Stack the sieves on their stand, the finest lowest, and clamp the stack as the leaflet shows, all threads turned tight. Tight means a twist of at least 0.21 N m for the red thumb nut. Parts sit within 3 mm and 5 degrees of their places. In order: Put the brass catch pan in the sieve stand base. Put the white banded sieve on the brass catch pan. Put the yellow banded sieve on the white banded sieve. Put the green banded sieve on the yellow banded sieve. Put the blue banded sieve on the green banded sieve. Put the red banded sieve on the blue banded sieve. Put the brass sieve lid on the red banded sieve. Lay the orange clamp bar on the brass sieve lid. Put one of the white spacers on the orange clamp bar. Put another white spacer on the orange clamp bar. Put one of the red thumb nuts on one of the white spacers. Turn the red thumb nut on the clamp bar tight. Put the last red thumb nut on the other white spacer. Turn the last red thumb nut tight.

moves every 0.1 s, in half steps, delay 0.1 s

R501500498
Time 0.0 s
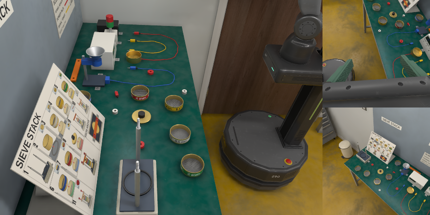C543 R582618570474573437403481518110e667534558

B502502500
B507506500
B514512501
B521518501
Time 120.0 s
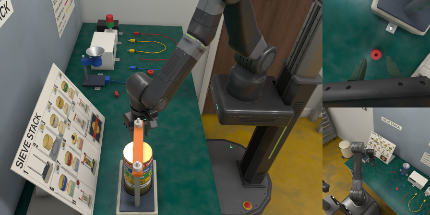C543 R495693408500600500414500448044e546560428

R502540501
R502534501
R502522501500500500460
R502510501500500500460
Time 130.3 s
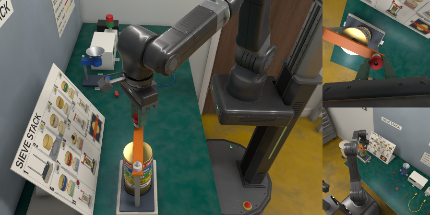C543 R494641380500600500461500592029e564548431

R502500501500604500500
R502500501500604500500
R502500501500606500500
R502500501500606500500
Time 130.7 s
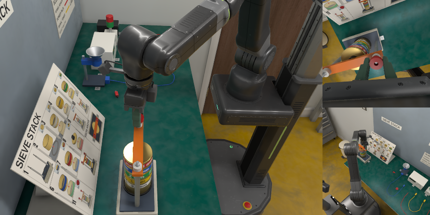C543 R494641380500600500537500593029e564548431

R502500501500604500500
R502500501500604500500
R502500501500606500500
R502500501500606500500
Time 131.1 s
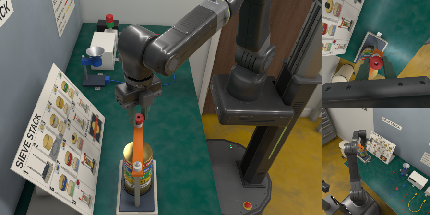C543 R494641380500600500592500540029e564548431

R502500501500604500500
R502500501500604500500
R502500501500606500500
R502500501500606500500
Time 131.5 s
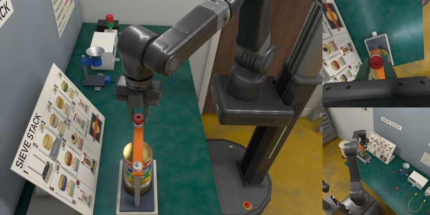C543 R495641380500600500596500473029e564548431

R502500501500604500500
R502500501499604502500
R502500501499606502500
R502500501500606500500
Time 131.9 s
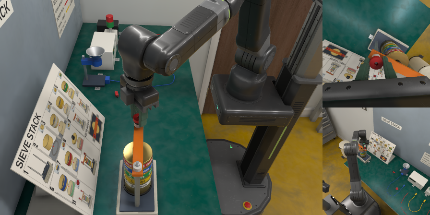C543 R495641380500600500549500413029e564548431

R501500503500604500500
R501500503500604500500
R501500503500606500500
R501500503500606500500
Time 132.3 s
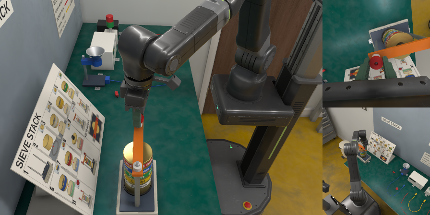C543 R495641380500600500465500406029e564548431

R501500503500604500500
R501500503499604502500
R501500503499606502500
R501500503500606500500
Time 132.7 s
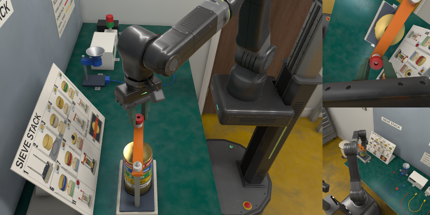C543 R495641380500600500409500458029e564548431

R501500503500604500500
R501500503500604500500
R501500503500598500510
R501500503499564502508
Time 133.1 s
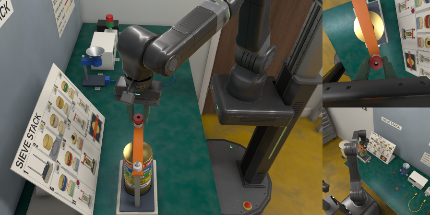C543 R494641380500600500403500525029e564548431

hold
hold
R501500503500492500500
R502498501500452500500
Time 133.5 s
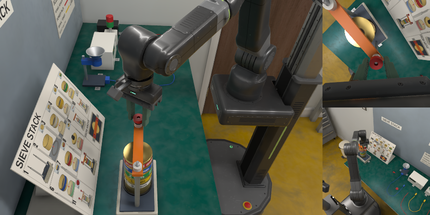C543 R494641380500600500414500551037e564548431

R504496502500412500500
R504498502500392500500
R501498503500388500500
R501498503500388500500
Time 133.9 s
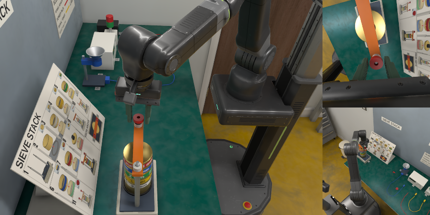C543 R495641380500600500400500500037e564548431

R501498503500388500500
R502498501500388500500
R502498501500388500500
R504498502500388500500
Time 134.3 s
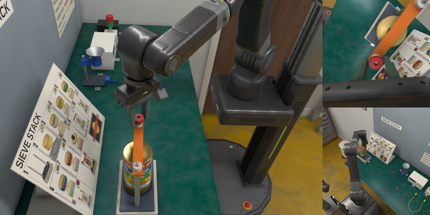C543 R494641380500600500433500426037e564548431

R503498504500388500500
R501498503500388500500
R501498503500388500500
R502498501500388500500
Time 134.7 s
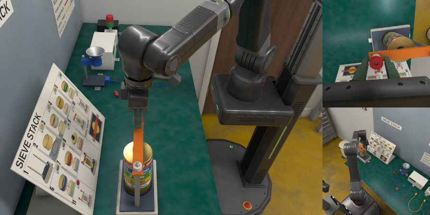C543 R494641380500600500510500401037e564548431

R502498501500388500500
R502498501500386500500
R503500504500386500500
R503500504500388500500
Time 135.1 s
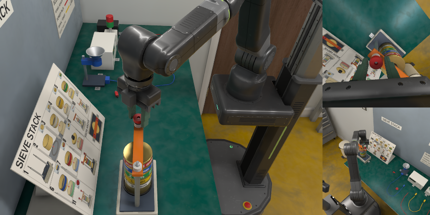C543 R494641380500600500587500450037e564548431

R501498503500388500500
R502498501500388500500
R502498501500388500500
R501498503499388502500
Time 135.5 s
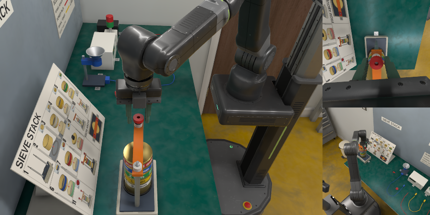C543 R494641380500600500598500521037e564548431

R501498503499388502500
R503498504500388500500
R504498502500388500500
R502498501500388500500
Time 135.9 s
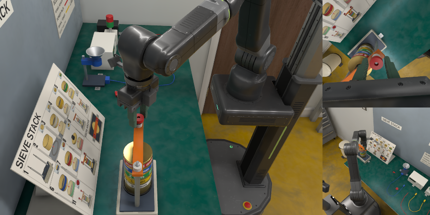C543 R494641380500600500551500586037e564548431

R501498503500388500500
R501498503500388500500
R501498503500396500463
R502498501500434500500
